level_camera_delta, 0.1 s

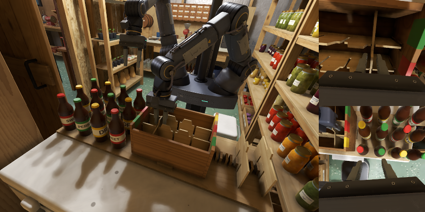R -115 212 684, -6 95 -29, -98 0 19, 49. L 25 383 490, 1 100 0, -93 1 37, 23. Base. Camera 500, 3 53 85, 100 -5 0

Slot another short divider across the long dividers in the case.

R500500500 L501474499500500500500 B500500500
